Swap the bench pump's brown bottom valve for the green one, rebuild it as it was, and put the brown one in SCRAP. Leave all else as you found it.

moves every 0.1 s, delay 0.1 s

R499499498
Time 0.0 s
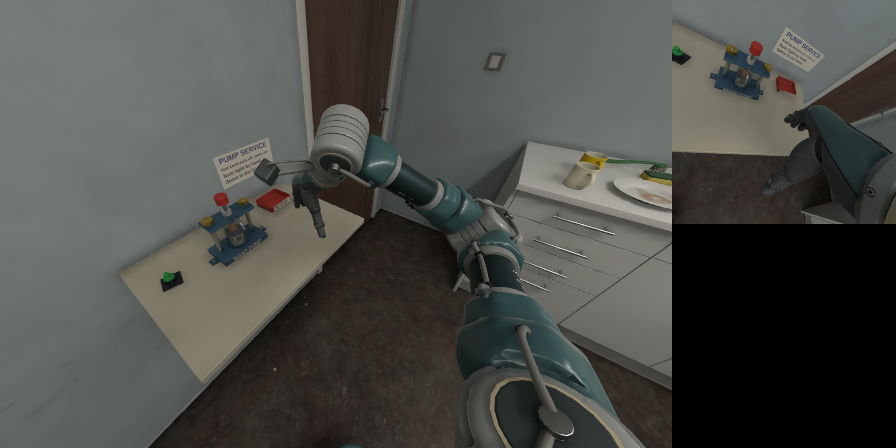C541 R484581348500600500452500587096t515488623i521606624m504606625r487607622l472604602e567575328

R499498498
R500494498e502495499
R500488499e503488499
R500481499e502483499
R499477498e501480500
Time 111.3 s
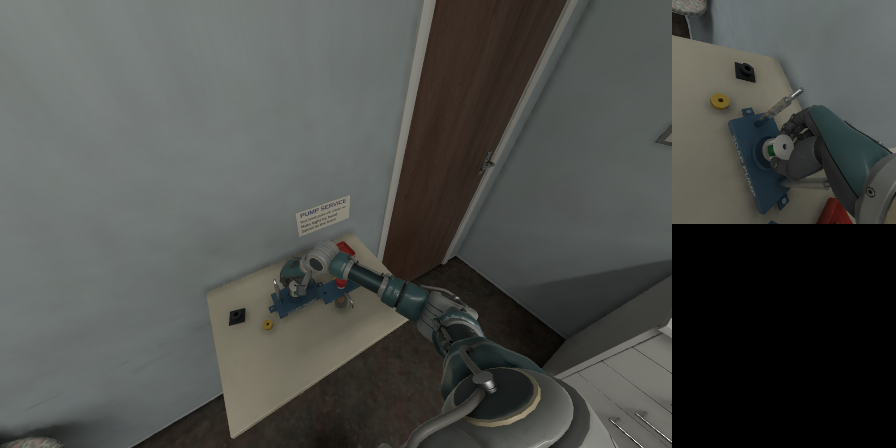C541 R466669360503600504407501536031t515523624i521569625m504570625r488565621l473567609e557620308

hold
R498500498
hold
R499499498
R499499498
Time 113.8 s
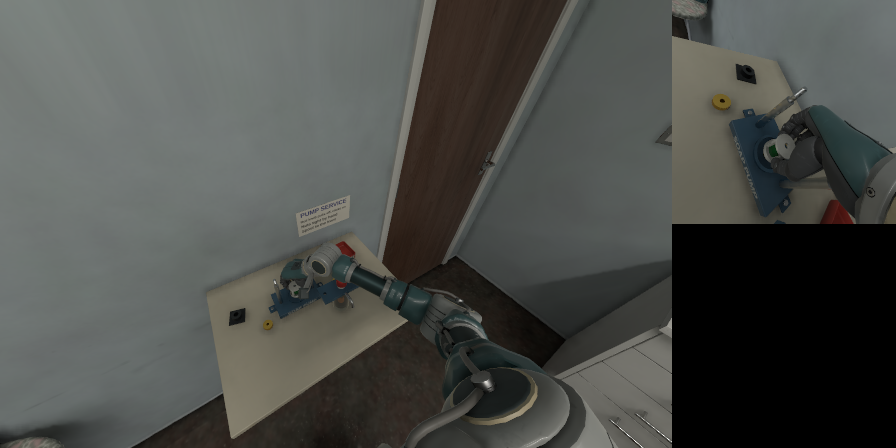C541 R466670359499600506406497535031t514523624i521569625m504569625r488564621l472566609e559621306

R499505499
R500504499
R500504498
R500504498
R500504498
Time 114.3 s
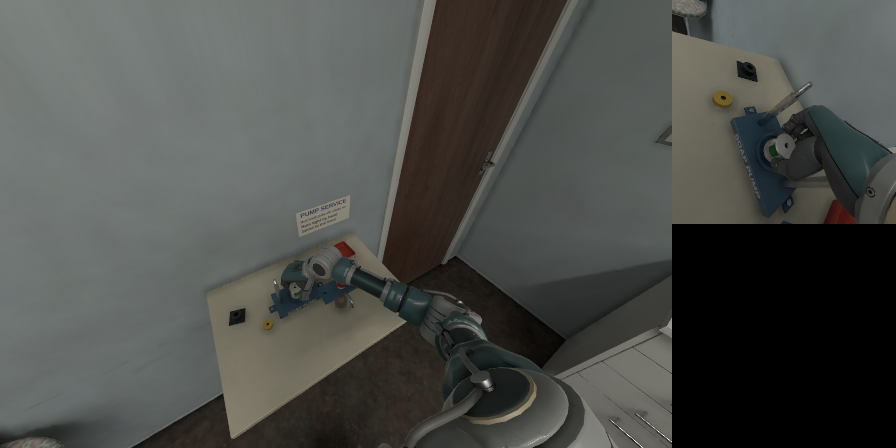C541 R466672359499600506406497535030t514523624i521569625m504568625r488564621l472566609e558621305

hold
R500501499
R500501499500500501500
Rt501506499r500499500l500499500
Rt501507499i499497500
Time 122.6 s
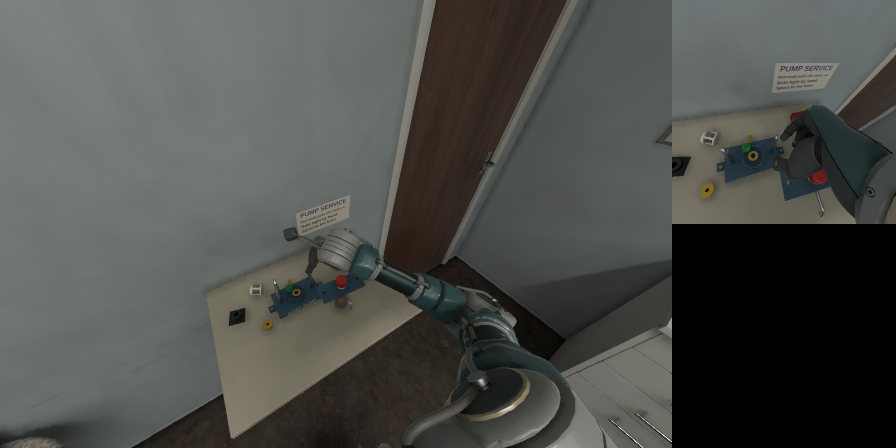C541 R479633356462593501515505599015t515526624i516568625m506543574r490540566l479539560e568617305

R476514503504518507500
R478518504506517508500
R479522504507517509500
R481528505506515509500e480517484
R483534506505511507500e486514485
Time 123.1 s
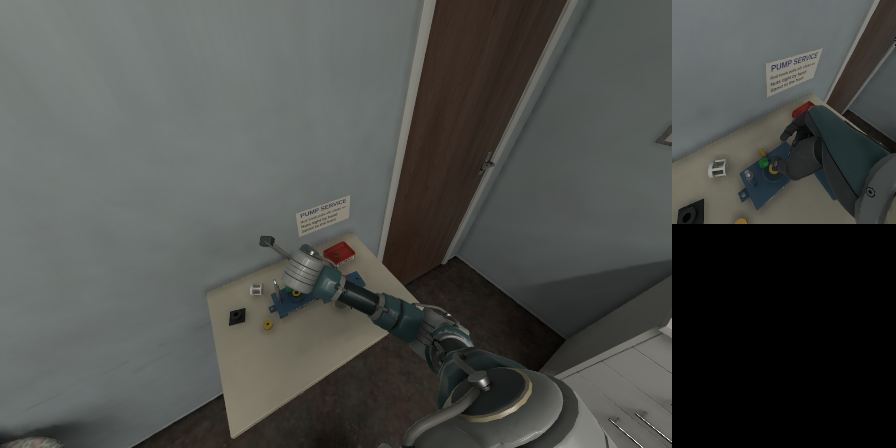C541 R467641359455586523546500589015t515526624i516568625m506543574r490540566l479539560e551628300

R488540506504507505500e491511486
R492545504e495509487
R496541503e498506491
R498531501e499504494
R500518499e499502496
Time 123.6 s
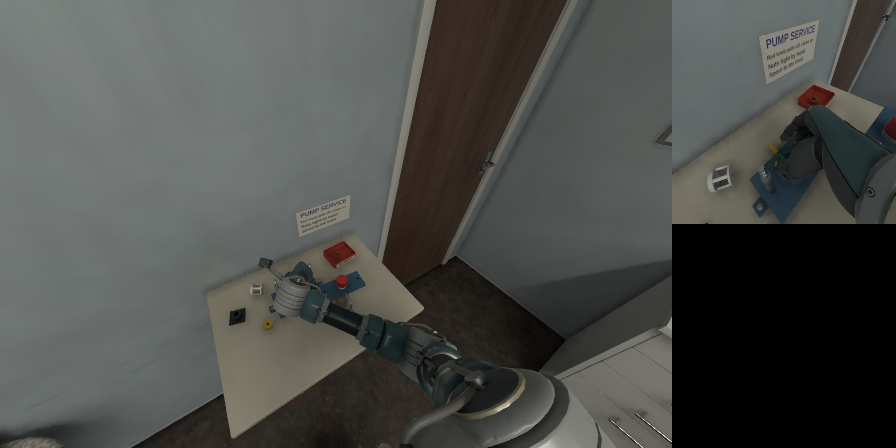C541 R461661362451581533555500583015t515526624i516568625m506543574r490540566l479539560e546633294

R500507498
hold
hold
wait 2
R499504499t500501500
R499510499t500505499i500496499m500500498r500500498l500500498
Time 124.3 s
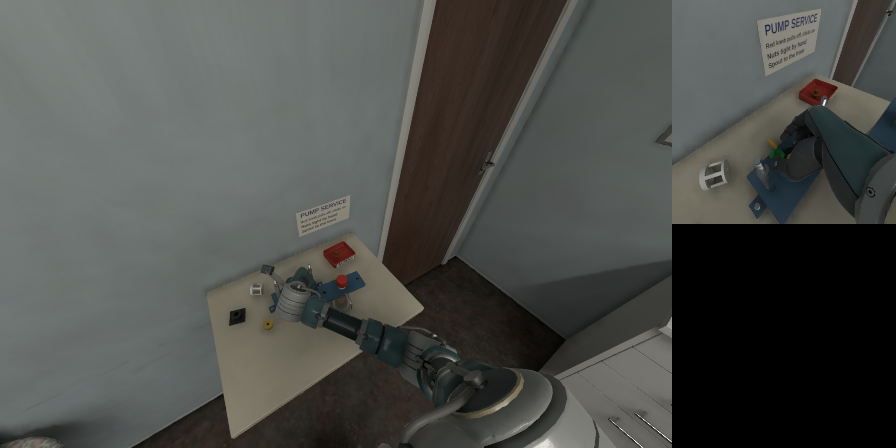C541 R461666363451581533555499583015t515526624i516568625m506543574r490540566l479539560e546634292

R499514498t500501500i500499500m500501500r500501500l500500499
R499513498t500502500i500499500m500501500r500500499
R500512498t500505499i500496499m500500498r500500498l500500499
R500510499t500499500i500501500m500500501r500500501l500500501
Rt500503499i500497499m500499499r500500499l501500500
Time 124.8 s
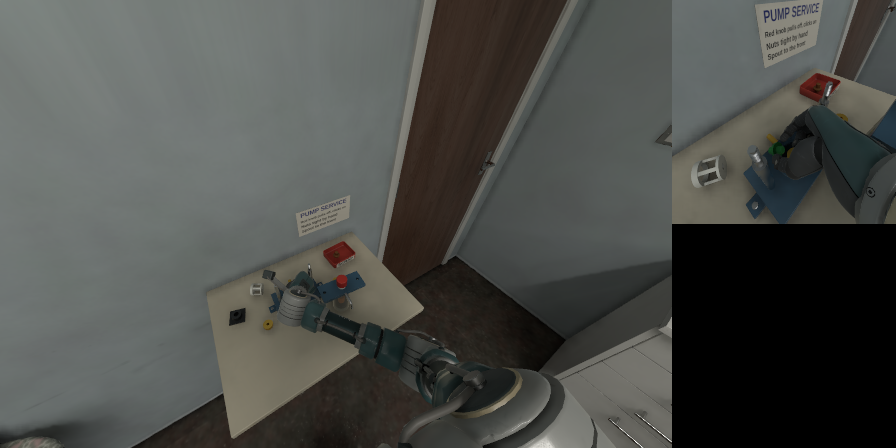C541 R461672363451581533555499583011t515529624i516566625m506544573r490540565l478539559e545635291

R499501499t500497501i499502501m500500502r500500502l501500501
Rt500501500i500499500m500500501r500500501
Rt500504499i500496499m500500498r500500498l500500498
Rt500498501i500500501m500500501r500500501l500500501
Rt500497501m500500501r500500501l500500501
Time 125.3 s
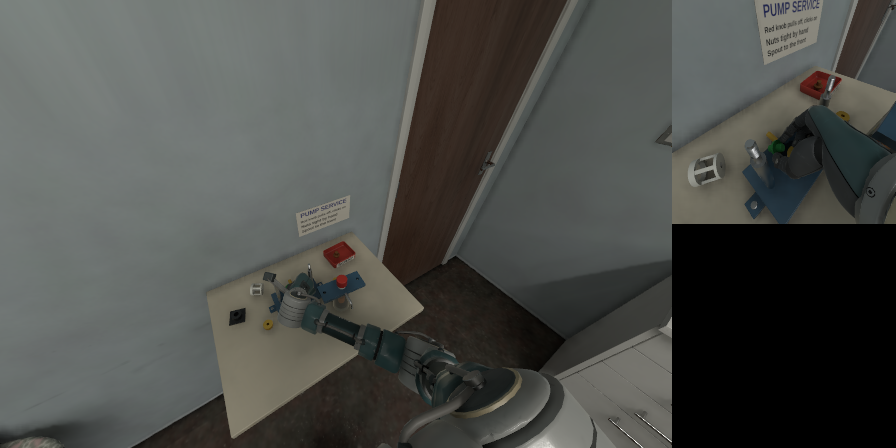C541 R461674363451581533555499583007t515531623i516564624m506543573r490540565l479539558e545635290

hold
Ri500501500
hold
hold
R500500499
R500501500
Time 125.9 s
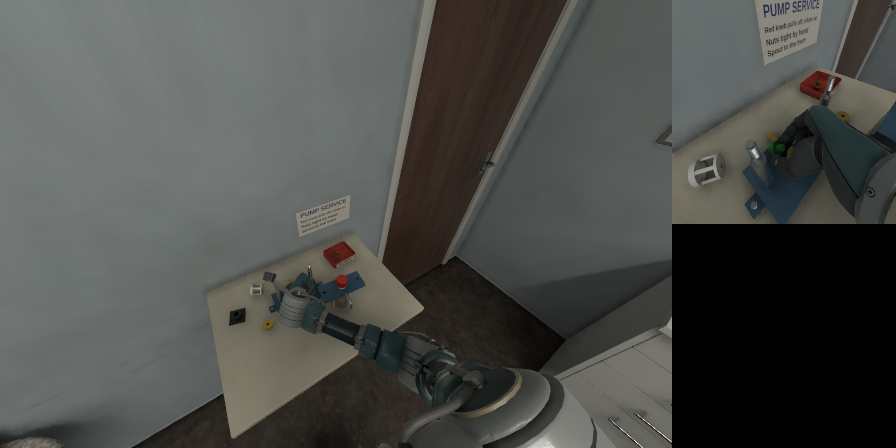C541 R461674363451581533555499583012t515527624i515566626m506544575r490540566l479539560e545635290

hold
hold
R499499499
hold
hold
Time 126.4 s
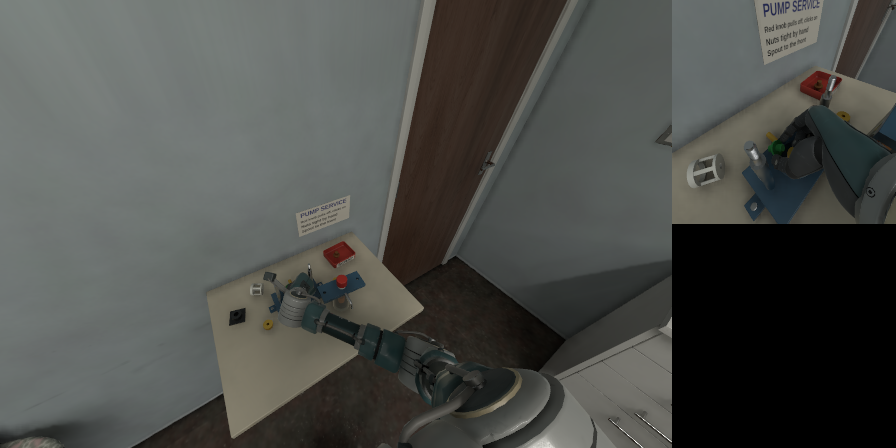C541 R461674363451581533555499583013t515527624i515566626m506544575r490540566l479539560e545635290

hold
Rt500506500i500495500
hold
Ri500494500
Rt500504499i500496499m500500499r500500499l500500499
Rt501507497i501492497m500500497r500500497l500500497
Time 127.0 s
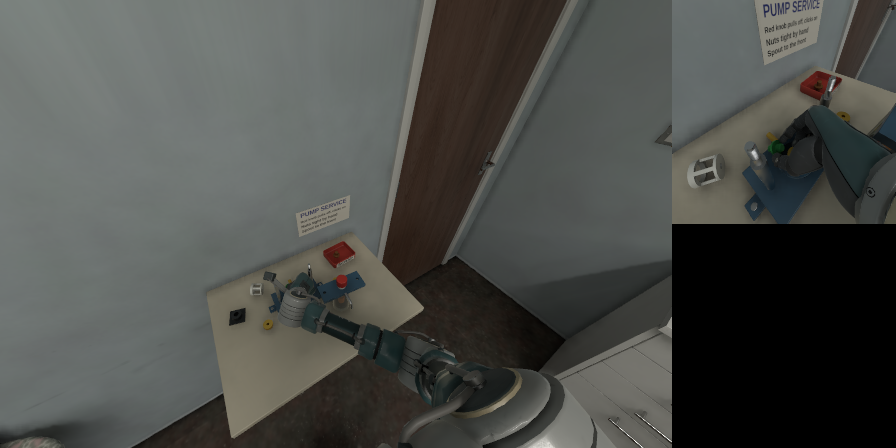C541 R461674363451581533555499583009t515530625i515564626m506544575r490540566l479539560e545635291

hold
R499497499t500507498i501493498m500500497r500500497
R500491499t500504500i501497500m500500497r500500497l501501498
R500487499t500502500i500498500m500500497r500500497l501501498e502497506
R500486498t500499501i500501501m500500497l500501498
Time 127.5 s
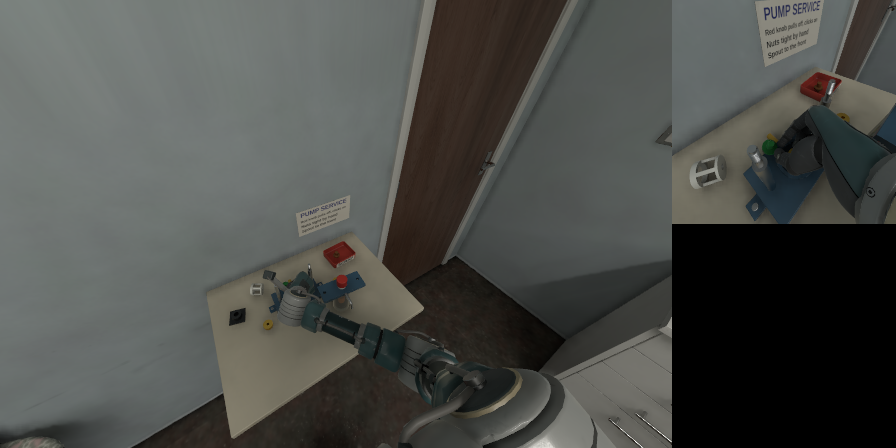C541 R461672363451581533555499583000t516538623i517556624m507544570r490540562l479540556e545635291

R500489498t500500501i499500500m500500497r500501498l500500498
Ri500500501m500500505r500500505l500499504
Rt500502501i500499501
R499500499t500503500
Rt499503501i500497501l500500502
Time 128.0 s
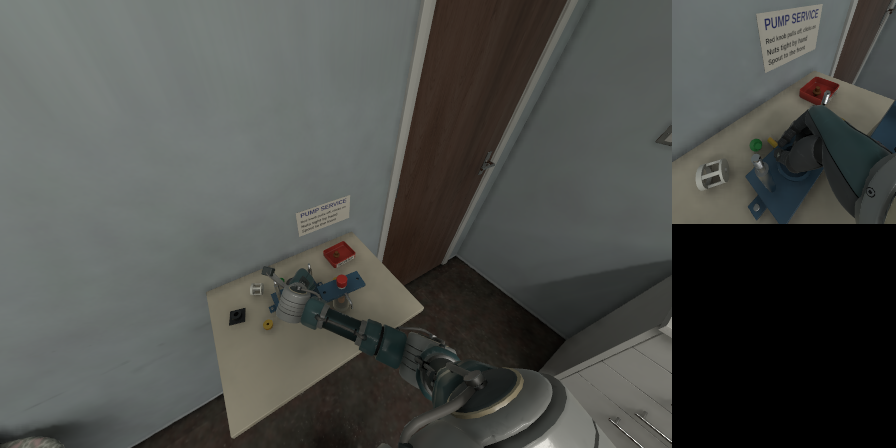C541 R461669363451581533555499583000t516539624i516556625m507544573r490540566l479539559e546634292

Rt499504500i500496500
Ri501495500
Rt500505498i501494498l500500499
Rt501507497i501492497m500500497r500500497l500500497
Rt501505498i501494498
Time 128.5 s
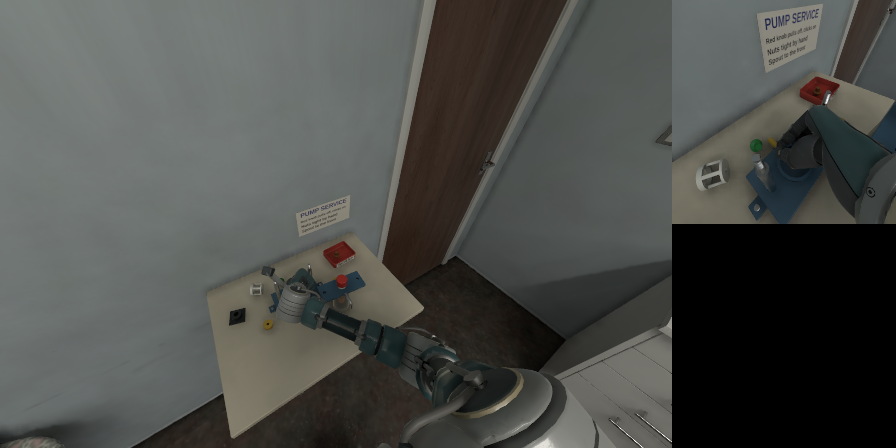C541 R461669363451581533555499583000t515541624i517553626m507544574r490540566l479539559e546634292

R500497498m500500497
R500490498m500500497r500500497l501501498
R500481499500499499500
R498472501500497497500i500496499m500500498r499501498
R494469503500493495500t500504499l500500499
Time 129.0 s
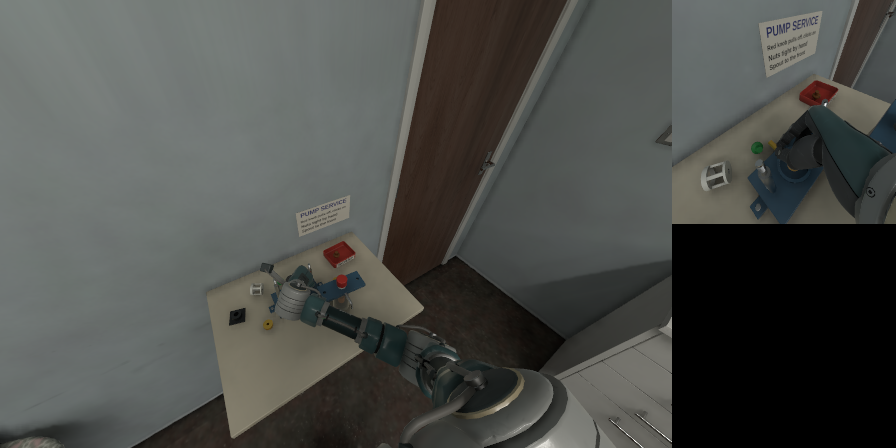C541 R461664363452582532554499584000t515541624i517552626m507544569r491540561l479540555e546634293

R487471507500490493500
R479477510499487491500e486485526
R471486511499486490500i501496498e478484526
R467495509499486489500e474485522
R465504503499486489500
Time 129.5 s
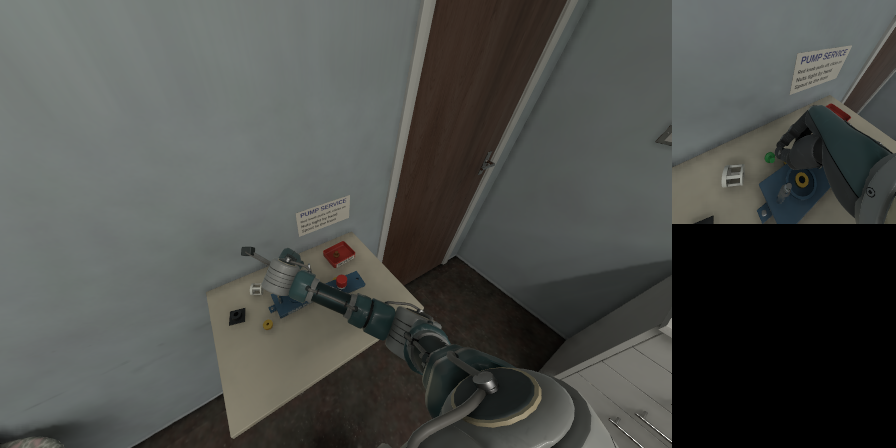C541 R449653368461590520533494594000t515541624i517552625m507544568r490541561l479540555e537626305

R466510497499485489500i501496499
R468515493499485490500
R470518491499486490500
R473519492499486490500
R476518494499488491500
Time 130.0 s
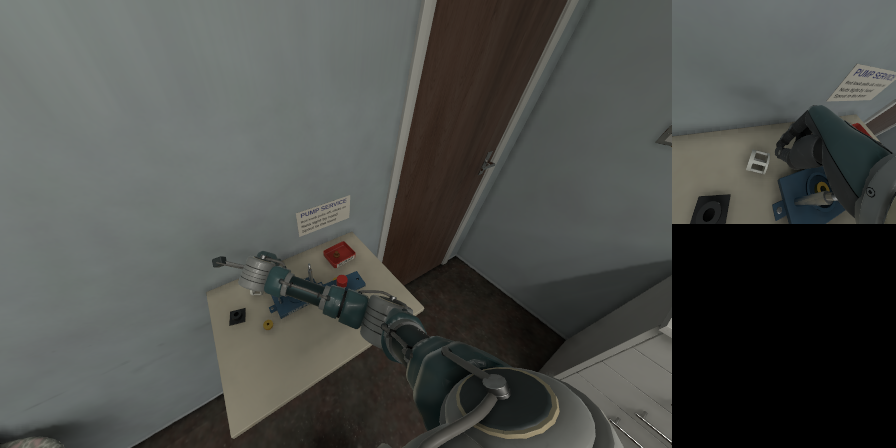C541 R435660366473596510509492599000t515541624i517553626m507544568r490541561l479540555e526624308

R485516496500492494500
R493513497500495497500
Rt500503498i500496498
R500502499
Ri501497499
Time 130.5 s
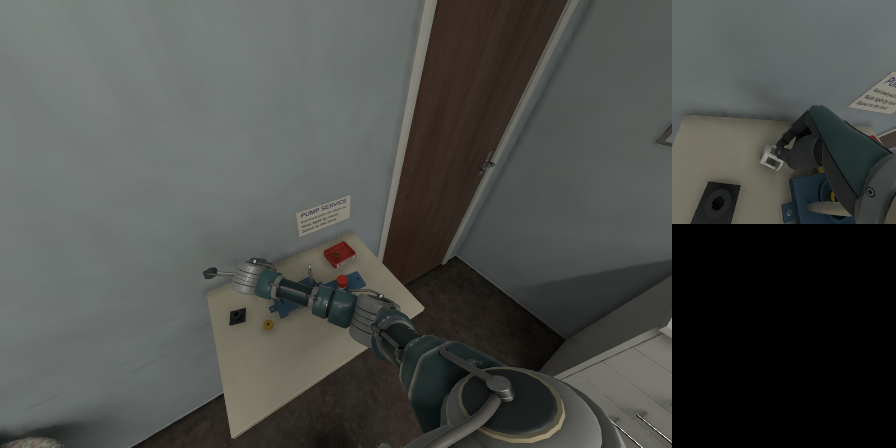C541 R431667365480598506497493600000t515541624i517552625m507544568r490541561l479540555e520622309

Ri501497499
hold
Rt501502500i500499500
Rt500492502i499511503m499499510r500499503l501500501
Rt500474504i499527504m498506533r500497521l503496512
Rt500454501i501544500m498532552r498520553l501502536
Rt501459499i504542496m498555545r496552558l496531551
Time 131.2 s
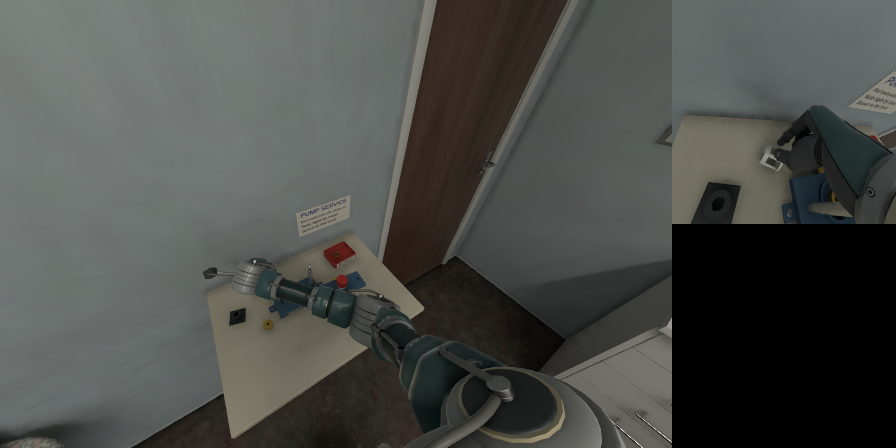C541 R430667365480598506497493600004t515533626i516563628m506542580r490539566l479539557e519622309

Rt501471496i505528495m497551525r498567538l489565536
Rt500485496i504514496m501531506l491562513
Rm501515500l499537496
Rm501509500r500508499l501512494
Rt500499500i500504499
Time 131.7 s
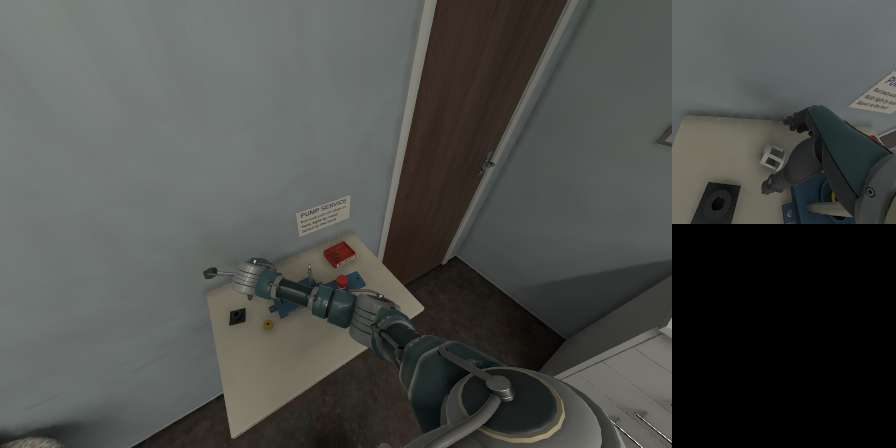C541 R430667365480598506497493600096t515489623i521601626m504600626r488603622l471600605e520622309

Ri500504499m500503500
hold
Rt500506502i500498501m500499500r500499500l500500501
R500503499t500512502i500492501m500493500r500493500l500495503
R500509499t500511501i500488501m500488500r500488500l501491505
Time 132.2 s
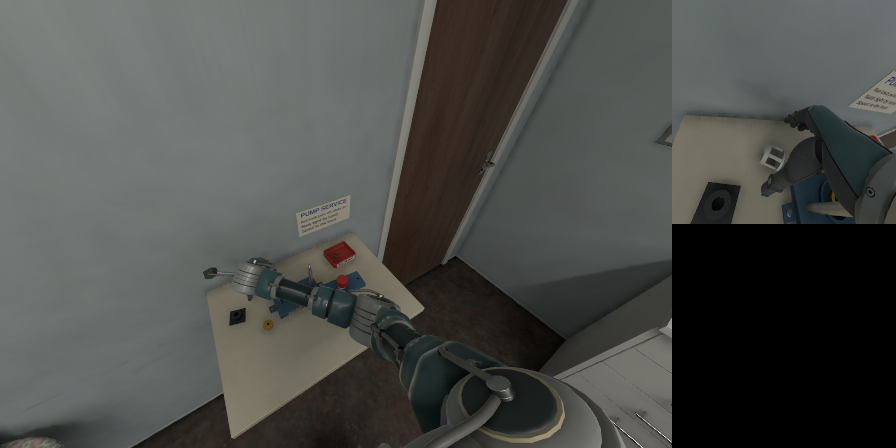C541 R430667365480598506497493600096t515489623i521605625m504606626r487607622l472604602e520622309

R500513498t500511500i500488500m500489500r500489500l501491505
R500514498t500509499i500490499m500489499r500489500l500490504
R500513498t500510500i500490500m500488500r500489500l500490503e498500500
R500513499t500506500i500496500m500488500r500489500l500491502
R500512500t500506500i500494500m500495500r500496500l500494500
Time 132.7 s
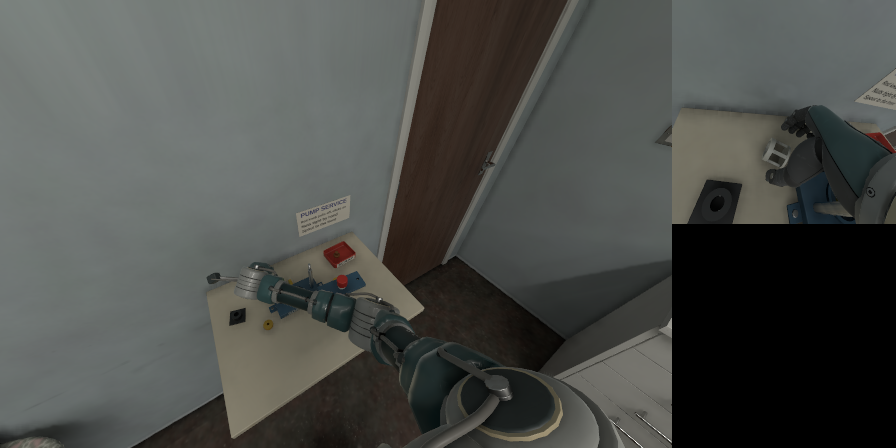C541 R431673365480598506497493600067t515506624i521587625m504589625r487590622l472590609e519623307

R500512499t500501500i500499500m500501500r500496500l500497500
R500507498t500505500i500497500m500501500
Rt500502500m500497500
Rt500503500i500498500m500498500
Rt499500500i500499500
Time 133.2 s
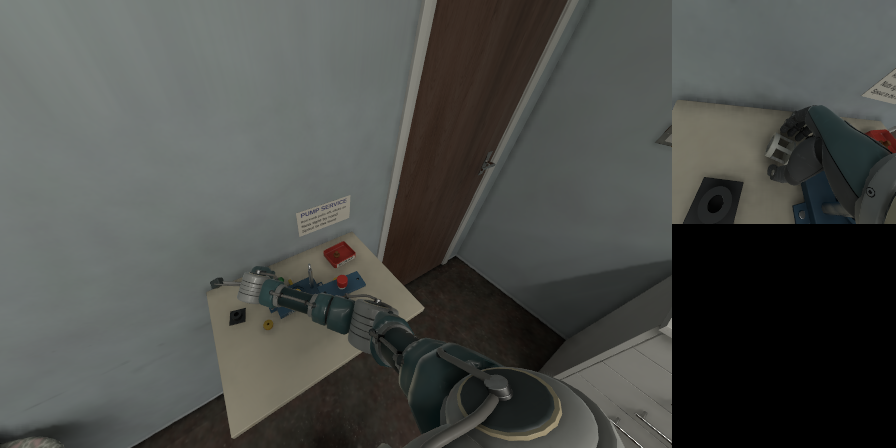C541 R431678365480598506497493600055t515513624i521582626m504583625r487582622l472584609e519624307

Rt500499500m500499500
R499500499t500501500i500498500m500498500r500498500l500499500
Rt500505500i500495500m500495500r500495500l500496500
Rt500505500m500495500
Rt500504500i500495500m500495500r500495500l500496500
Rt500504500i500495500m500495500r500495500l500496500
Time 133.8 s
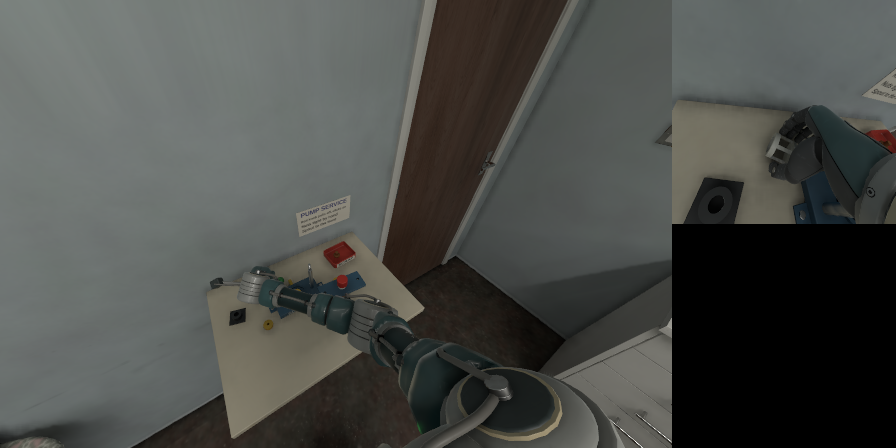C541 R431678365480598506497493600046t515516625i521577626m504578625r487578622l472580609e518624307

Rt500504500i500495500m500495500r500495500l500496500
Rt500504500i500494500m500495500r500494500l500496500
Rt500504500i500495500m500495500r500494500l500496500
Rt500504500i500494500m500495500r500494500l500496500
Rt500505500i500494500m500495500r500494500l500496500
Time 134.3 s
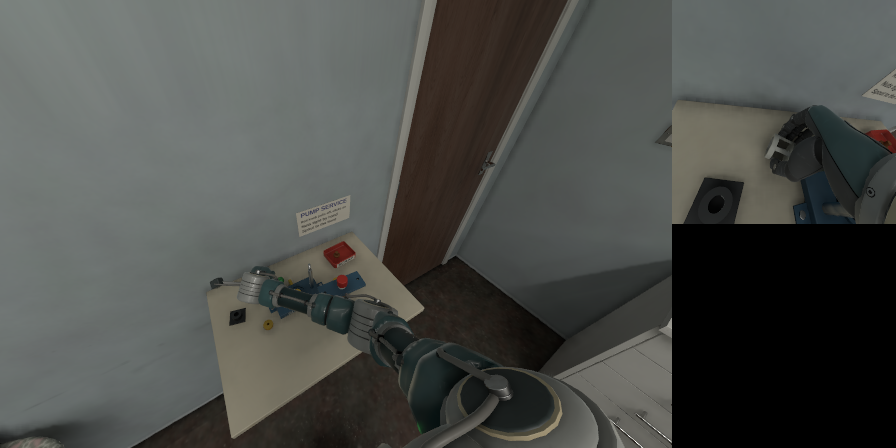C541 R431678365480598506497493600033t515522625i521569626m504570625r488570622l472574609e518624307

Rt500505500i500494500m500495500r500494500l500495500
Rt500505500i500499500m499500500r500494500l500495500
Rt500502499i500498499m500499499r500495500l500493500
R500500498t500506498i500497499m500499499l500493500
R500499498500500499500t500508498i500494499m500497499
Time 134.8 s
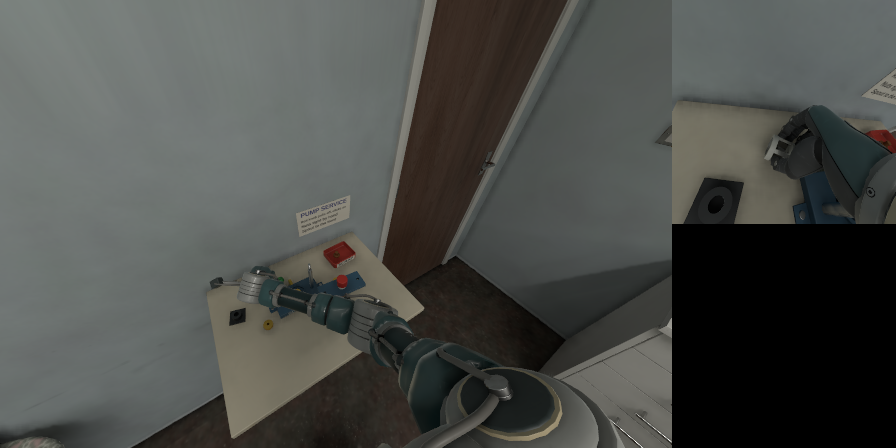C541 R431678365480598506497493600025t515526624i521564625m504567625r488561622l472565609e518624307

R499491498500499497500
R497482498499498494500
R494479496499496489500
R493482493500494485500t501509498i500496499m500496500r500499500l501499500
R494488490501492483500r500498500l501498500
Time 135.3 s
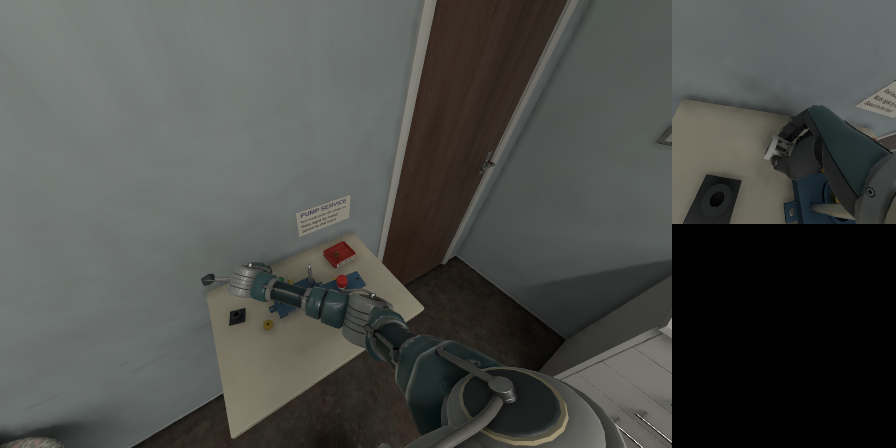C541 R430672364491600504493495600023t515526624i521562625m504567625r488560622l472562609e515621309

R496492488501491482500
R498495486502490482500
R497495484502490483500
R498497483503490483500
R498498482503489483500
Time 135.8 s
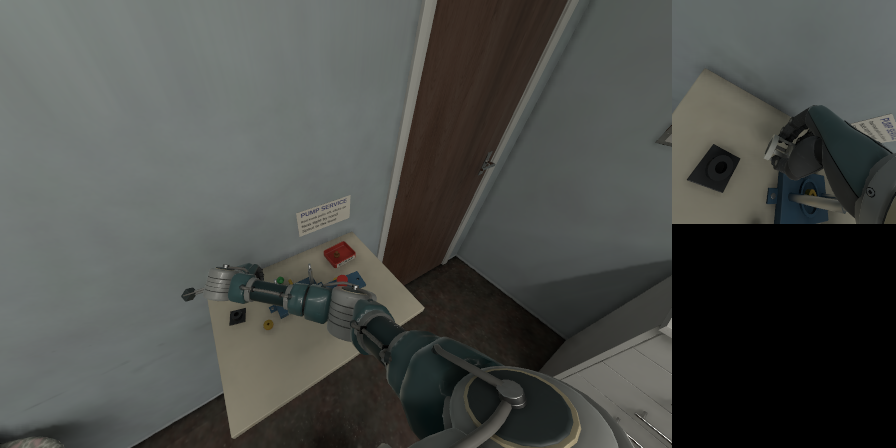C541 R429668359522597508475497597023t515526624i521562625m504566626r488558622l473560609e507616310

R498499482504489483500
R498498482505490483500e486494498
R499499480506490484500e488495498
R499500479507489485500
R499501477508489485500
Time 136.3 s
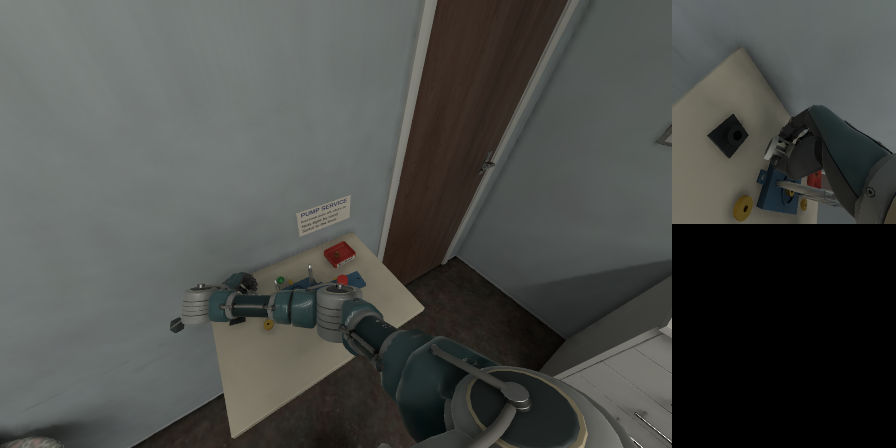C541 R430667350547586522457500590023t515526624i521562625m504566626r488558622l473560609e501614309

R499502476509490485500
R499502475510490486500
R500502474510489487500
R501503473510488487500
R502504473510489487500
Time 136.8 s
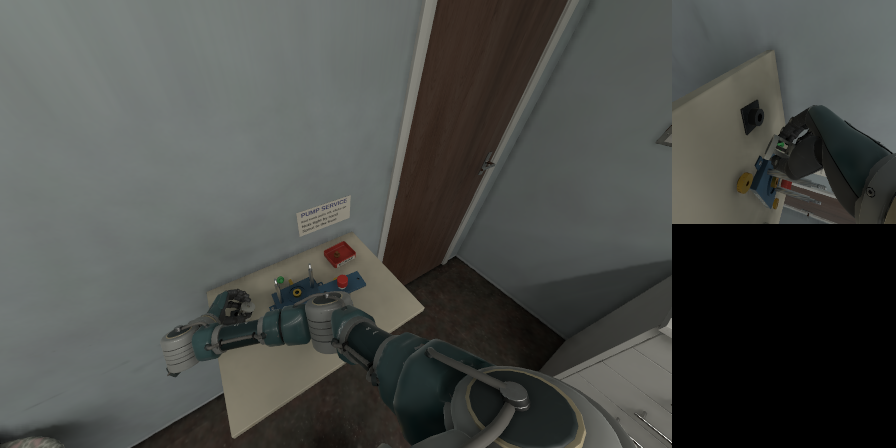C541 R430667339559566546440499580023t515526624i521562625m504566626r488558622l473560609e497615306

R502504473511489487500
R502504474511489487500
R503505475512490488500e499512484
R504507478512491488500e503518479
R505513479512491489500e504520477
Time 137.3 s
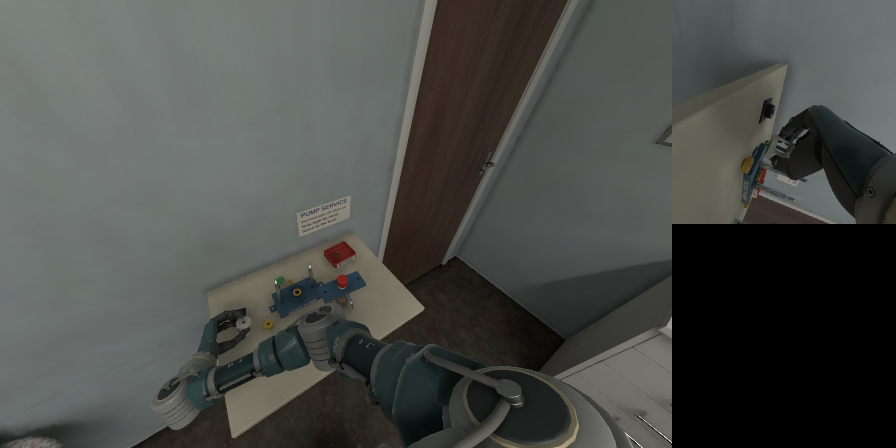C541 R431669326560538570424500565023t515526624i521562625m504566626r488558622l473560609e495621297

R505518482512491490500e503517477
R504518487510493493500e502514480
R502513491507496495500e501509485
R501507495504498498500e500505492
hold
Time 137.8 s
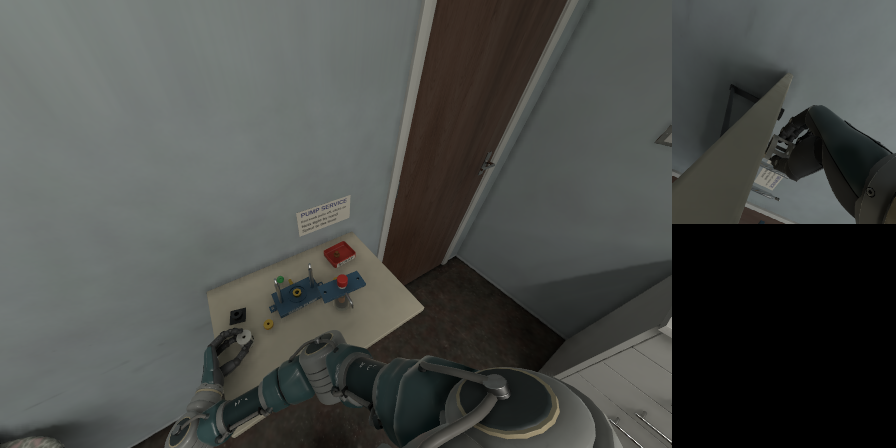C541 R432675321556519581418500557023t515526624i521562625m504566626r488558622l473560609e496627290

hold
hold
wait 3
R501500500
hold
hold
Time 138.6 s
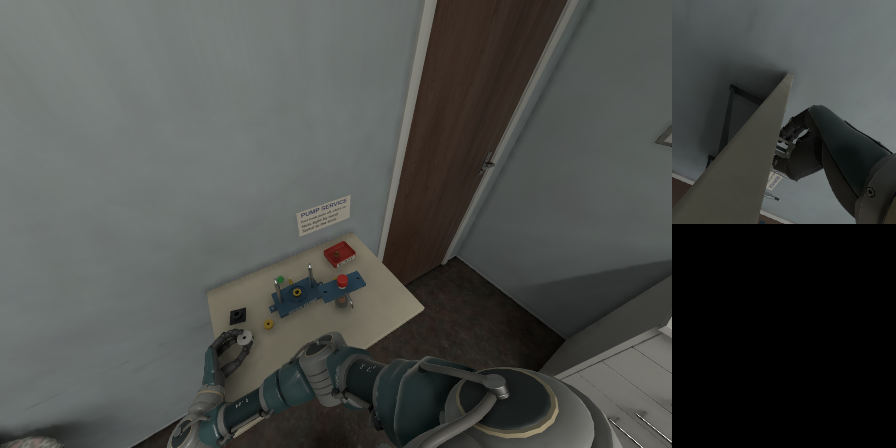C541 R433675321556519581418500557023t515526624i521562625m504566626r488558622l473560609e496628289

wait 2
R501501499
R501504499e502503495
R500505499e502505492
R500505499e502505492
R500505499e501504493
R500505499e501504493
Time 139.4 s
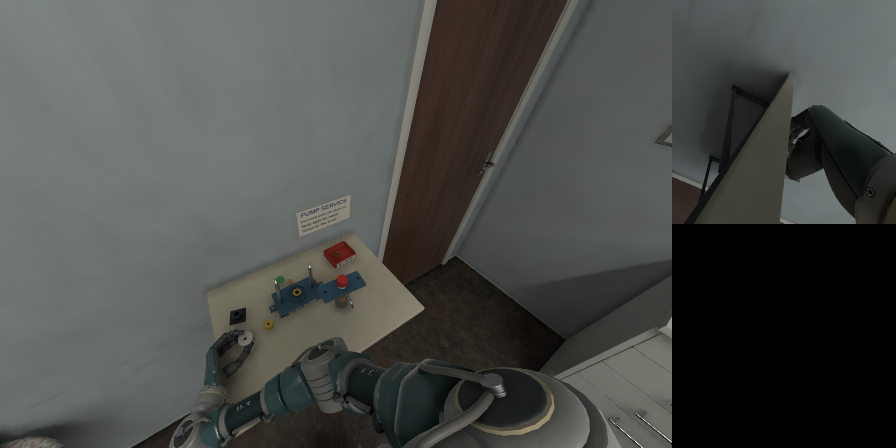C541 R433677321556519581418500557023t515526624i521562625m504566626r488558622l473560609e497630286

R500504499e501503495
R500500499
R500499499
hold
hold
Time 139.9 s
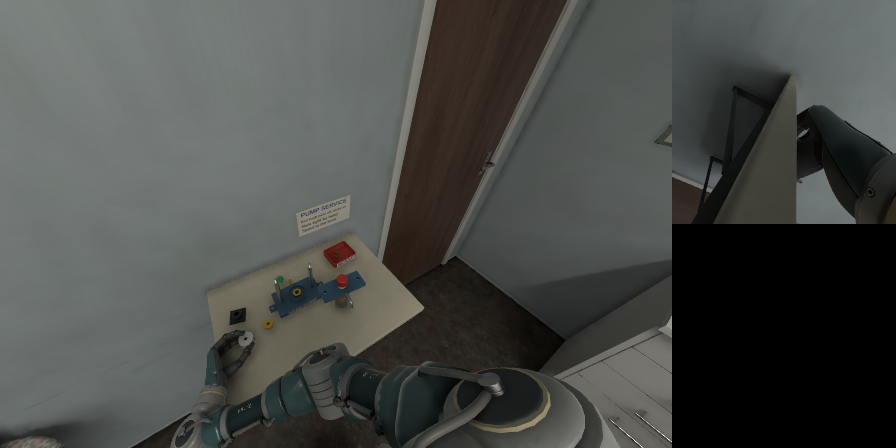C541 R433678321555519581418500557022t515527624i521561625m504566626r488558622l473560609e497630285

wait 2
Ri500496499
Rt500504499i500498499m500499499
Rt500499500i500501500m500501500
Rr500501500l500501500
Rt500498500i500502500m500502500r500502500l500502500
Rt500497500i500503500m500503500r500503500l500503500
Rt500496500i500505500m500504500r500504500l500504500
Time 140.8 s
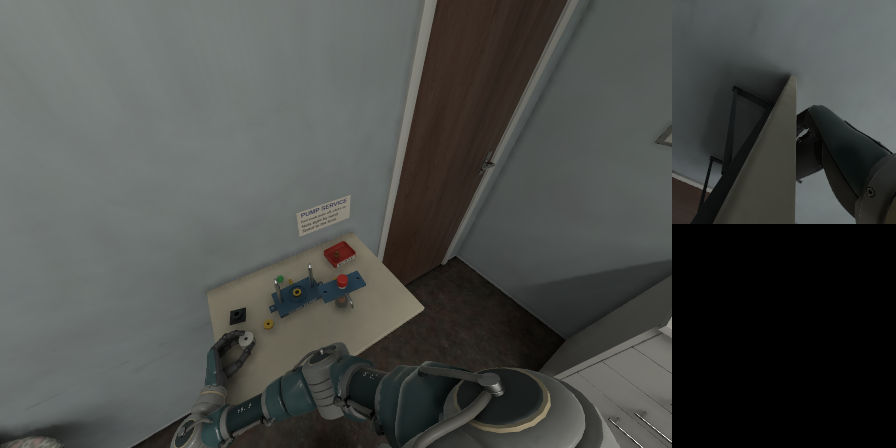C541 R433678321555519581418500557024t515526624i521562625m504567626r488559622l473561609e497630285

Rt500492500i500514500m500508500r500514500l499513500
Rt500488500i500521500m500512500r500520500l500516500
Rt500486500i501527499m500514500l499520500
Rt500490500i500514500r500514500l501513500
Ri500503500
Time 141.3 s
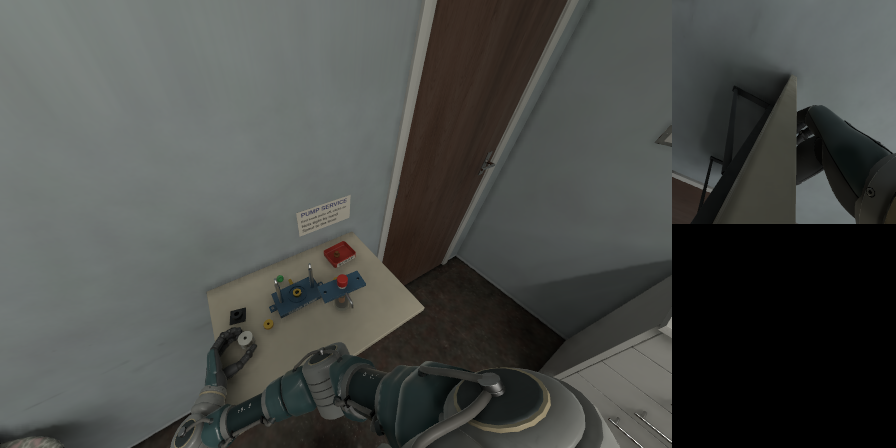C541 R433678321555519581418500557053t515513624i521583625m504580626r487578622l472579610e497630285

Ri500496501l501504499
hold
Ri500498500
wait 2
R500498499t500501500i500499500m500499499l500499500
R501489499498500502500t500507500i500494500m500494499r500494499l500493500
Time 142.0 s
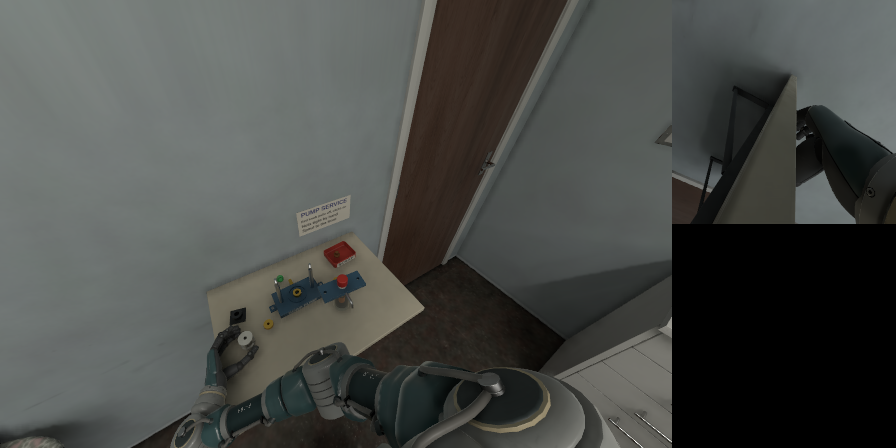C541 R433678321555519581418500557062t515508624i521585625m504585626r487585622l473588609e497630285

R501479499495500504500t500512500i500488500m500488500r500489499l500487500
R501470500490500507500t500512500i500488500m500488500r500488500l500487500
R500466501487500509500t500511500i500489500m500490500r500490500l500495500e516494524
R500469506485499510500t501502500i500499500m500500499l500496500
R498476511484499510500t501506499i500497500m500499500
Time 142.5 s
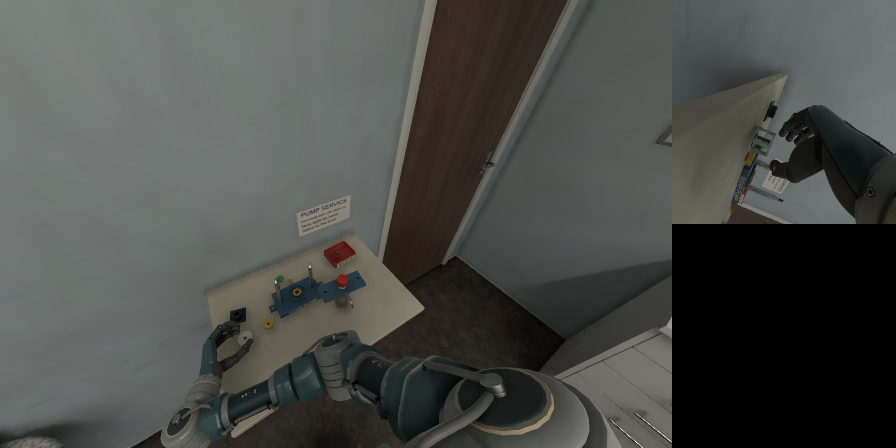C541 R433668321553535577418500557037t515520624i521572625m504572625r487573622l473574609e503629292

R497482515483499510500t500501500m500498500
R495484518483500510500i500498500m500499501r500499500
R495486521483500510500t500505500i500496500m500498500
R495487523483499510500t500501500i500499500m499500500
R496487524483499510500t500505499i500497499m500498499
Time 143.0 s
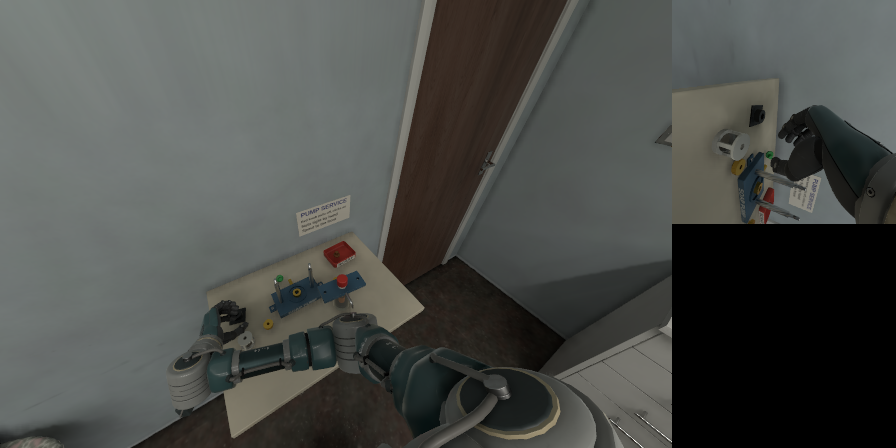C541 R431659329543565562417502556031t515524624i521569625m504571625r487570621l473572609e511626301

R496488526483499510500t500498500i500501500m500499500
R497488529482499509500e509488516
R498489531482498508500
R500489534483495506500
R501491534484491505500
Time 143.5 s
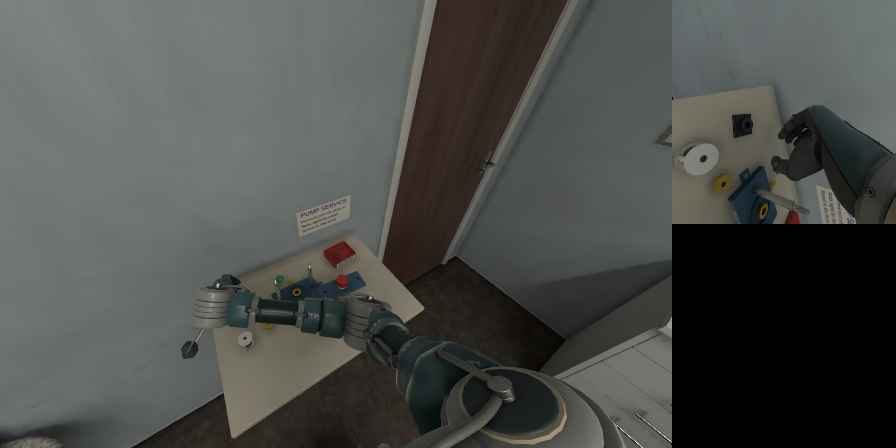C541 R428655344528589535415507552030t515525624i521569625m504570625r487570621l473572609e517620310

R504491534485488504500
R506493533486486503500
R507493531489485502500
R508494528491484501500
R510496525493482501500
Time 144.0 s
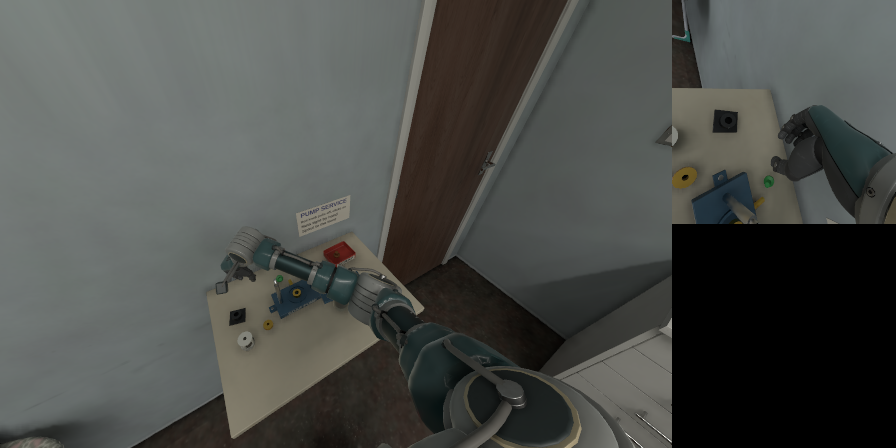C541 R430652360519597517406513531030t515524624i521569625m504570625r487570621l473572609e520613317

R512497522495481501500
R514500517499480500500
R514502513503480500500
R514506510505481499500
R513507509506481499500
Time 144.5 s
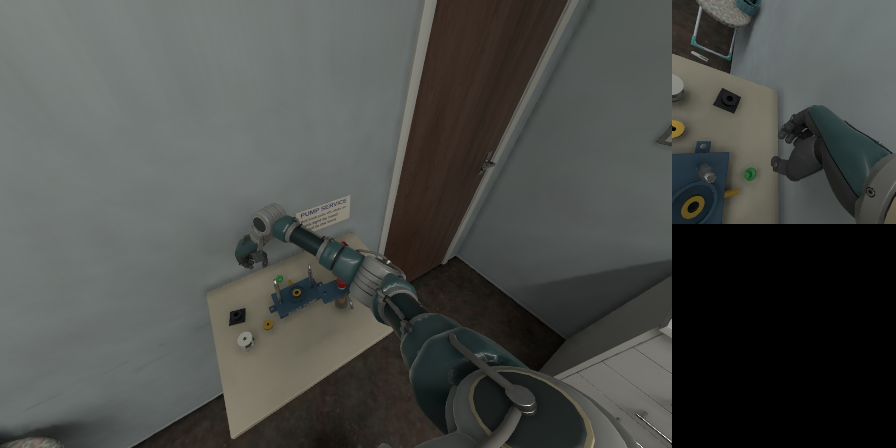C541 R437651371513598516401514496030t515524624i521569625m504570625r487570621l473572609e521607322

R512509508507481499500
R511510507507481499500
R511511506507481499500
R510511505508481500500
R509513504508482501500
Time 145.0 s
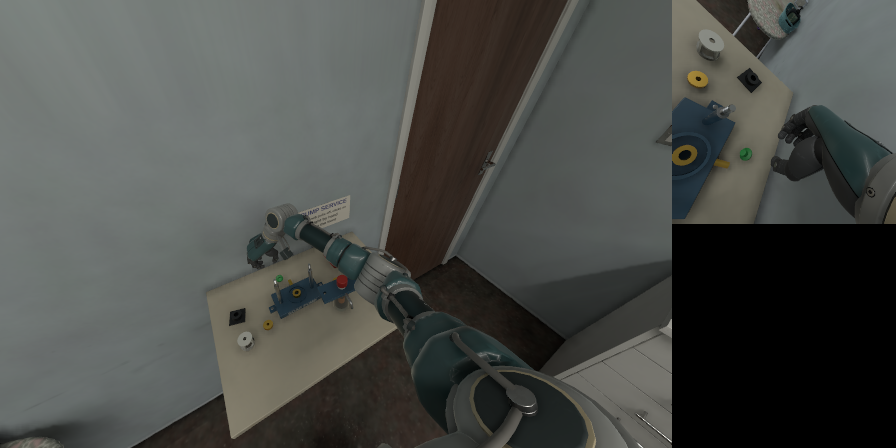C541 R443656376507595529408517464030t515524624i521569625m504570625r487570621l473572609e524606323

R509515502508482501500
R508517500508482502500
R507519497508482503500
R507522495509484504500
R507523492508486505500
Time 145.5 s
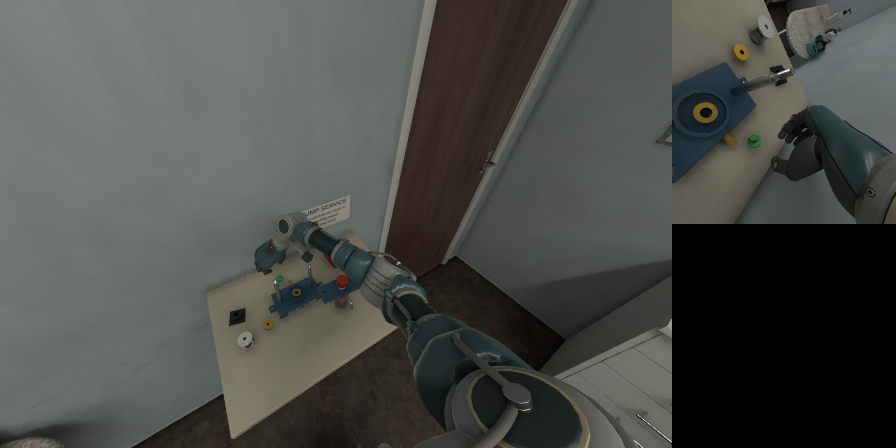C541 R447664378491590542424521438030t515524624i521569625m504570625r487570621l473572609e527608321

R506518493507489505500
R504512494504493504500
R501506496502497502500
R500502498501499500500
hold
